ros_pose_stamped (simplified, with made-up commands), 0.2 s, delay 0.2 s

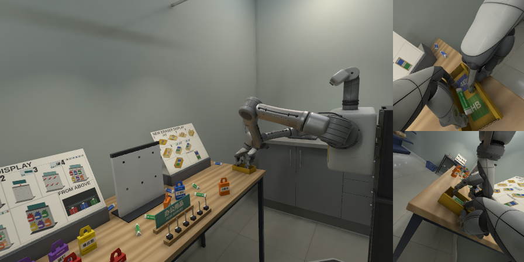R 643 -131 -4, 4 20 -98, 18 96 21, 0, tips 27 85 102, 31 119 131, 5 43 70, -10 41 64. L 642 -28 27, -18 21 -96, -97 12 20, 46, tips 12 -9 134, 16 -96 135, 7 -47 78, -11 -44 69. Base. Camera 5 1235 553, 62 -76 -17, -78 -62 -7
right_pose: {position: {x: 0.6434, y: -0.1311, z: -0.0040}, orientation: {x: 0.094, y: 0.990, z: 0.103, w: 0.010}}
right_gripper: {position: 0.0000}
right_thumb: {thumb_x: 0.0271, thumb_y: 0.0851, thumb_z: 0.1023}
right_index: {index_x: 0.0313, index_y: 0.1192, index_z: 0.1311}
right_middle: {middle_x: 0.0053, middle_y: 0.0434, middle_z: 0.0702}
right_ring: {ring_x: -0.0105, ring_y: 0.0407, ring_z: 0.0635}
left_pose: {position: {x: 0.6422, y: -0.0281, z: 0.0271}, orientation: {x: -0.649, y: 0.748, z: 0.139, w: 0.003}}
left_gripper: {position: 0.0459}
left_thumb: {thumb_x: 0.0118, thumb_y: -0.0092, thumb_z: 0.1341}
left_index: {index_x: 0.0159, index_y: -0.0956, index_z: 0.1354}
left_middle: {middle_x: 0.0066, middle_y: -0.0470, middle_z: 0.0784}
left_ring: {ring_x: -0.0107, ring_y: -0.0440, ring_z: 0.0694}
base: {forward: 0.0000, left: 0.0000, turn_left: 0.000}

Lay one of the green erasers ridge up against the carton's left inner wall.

right_pose: {position: {x: 0.6433, y: -0.1324, z: -0.0075}, orientation: {x: 0.094, y: 0.991, z: 0.095, w: 0.010}}
right_thumb: {thumb_x: 0.0275, thumb_y: 0.0849, thumb_z: 0.1025}
right_index: {index_x: 0.0306, index_y: 0.1135, index_z: 0.1331}
right_middle: {middle_x: 0.0057, middle_y: 0.0432, middle_z: 0.0703}
right_ring: {ring_x: -0.0105, ring_y: 0.0407, ring_z: 0.0634}
left_pose: {position: {x: 0.6314, y: -0.0267, z: 0.0323}, orientation: {x: -0.637, y: 0.744, z: 0.196, w: -0.046}}
left_gripper: {position: 0.0505}
left_thumb: {thumb_x: 0.0112, thumb_y: -0.0055, thumb_z: 0.1341}
left_index: {index_x: 0.0160, index_y: -0.0971, index_z: 0.1353}
left_middle: {middle_x: 0.0066, middle_y: -0.0470, middle_z: 0.0804}
left_ring: {ring_x: -0.0107, ring_y: -0.0431, ring_z: 0.0716}
